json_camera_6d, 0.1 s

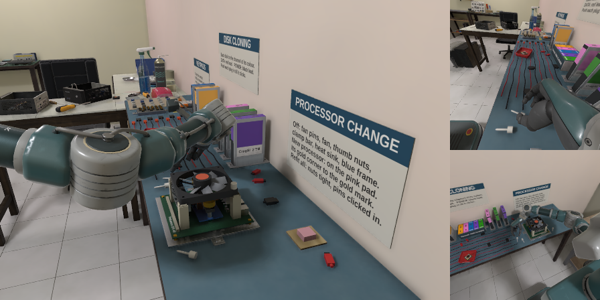R -139 39 900, -52 80 30, -6 -38 92, 12, tips 15 28 125, 16 66 125, 7 44 74, -10 40 66, -21 39 60. Base. Camera 429, -1 -92 -38
{"arm": {"position": [-0.139, 0.039, 0.900], "rotation": [-0.855, -0.457, -0.247, -0.061, -0.384, 0.921], "gripper": 0.012, "thumb": [0.015, 0.028, 0.125], "index": [0.016, 0.066, 0.125], "middle": [0.007, 0.044, 0.074], "ring": [-0.010, 0.040, 0.066], "little": [-0.021, 0.039, 0.060]}, "base": [0.000, 0.000, 0.000]}

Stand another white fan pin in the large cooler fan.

{"arm": {"position": [-0.139, 0.041, 0.901], "rotation": [-0.854, -0.460, -0.241, -0.052, -0.385, 0.921], "gripper": 0.012, "thumb": [0.014, 0.028, 0.124], "index": [0.015, 0.066, 0.125], "middle": [0.007, 0.044, 0.074], "ring": [-0.010, 0.040, 0.066], "little": [-0.021, 0.039, 0.060]}, "base": [0.000, 0.000, 0.000]}
